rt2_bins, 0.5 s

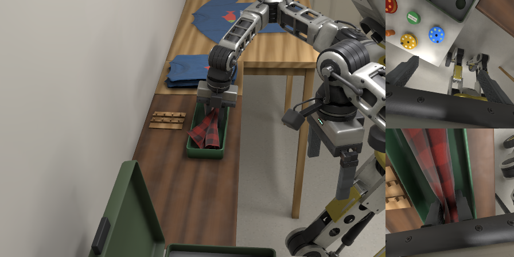R 401 -303 21, 12 -4 -99, -94 32 -12, 22. L 325 254 260, 0 0 -100, 0 -100 0, 110. Camera 668 869 808, -14 -82 -56, -98 20 -4

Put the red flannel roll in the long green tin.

0 138 125 129 128 128 128 218 128 128 128 128 128 128 0
